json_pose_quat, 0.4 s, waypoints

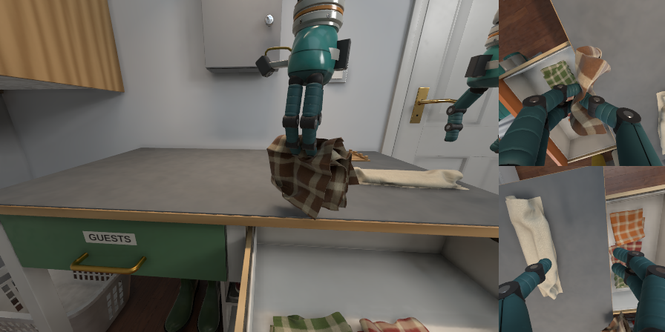R 542 -382 313, 1 1 -100, -99 12 -1, 84, tips 0 -51 146, 12 50 146, -12 50 146. L 468 -60 309, 1 0 -100, 88 -47 1, 0, tips 0 4 142, 12 -9 146, -12 -7 145. Base. Head 4 17. Camera 192 7 359, 95 7 -29, 7 -100 0
{"right": {"position": [0.542, -0.382, 0.313], "rotation": [0.006, -0.663, 0.748, -0.001], "gripper": 0.084, "thumb": [0.000, -0.051, 0.146], "index": [0.012, 0.050, 0.146], "middle": [-0.012, 0.050, 0.146]}, "left": {"position": [0.468, -0.060, 0.309], "rotation": [0.004, 0.857, 0.516, 0.005], "gripper": 0.000, "thumb": [0.000, 0.004, 0.142], "index": [0.012, -0.009, 0.146], "middle": [-0.012, -0.007, 0.145]}, "base": [0.000, 0.000, 0.000], "head": [0.070, 0.297]}

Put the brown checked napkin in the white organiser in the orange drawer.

{"right": {"position": [0.543, -0.382, 0.313], "index": [0.012, 0.051, 0.147], "middle": [-0.012, 0.049, 0.146]}, "left": {"position": [0.429, -0.068, 0.304], "rotation": [0.001, 0.785, 0.620, 0.002], "thumb": [0.000, -0.011, 0.133], "index": [0.012, 0.009, 0.137], "middle": [-0.012, 0.007, 0.138]}}
